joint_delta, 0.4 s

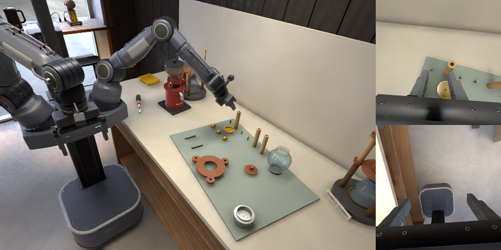R joints -33 38 -14 75 -11 76 25, 511 -57 318, 0 0 -100, 0 -100 0, 110. L joints 30 40 -16 79 -63 36 95, 436 679 158, 0 63 -78, 100 -1 0, 38. Torso joints 579. Base. Camera 1094 -131 781, -62 50 -60, 60 80 4

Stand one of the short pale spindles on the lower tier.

R499499500501500500501500 L451558459471450504591500 B500500500
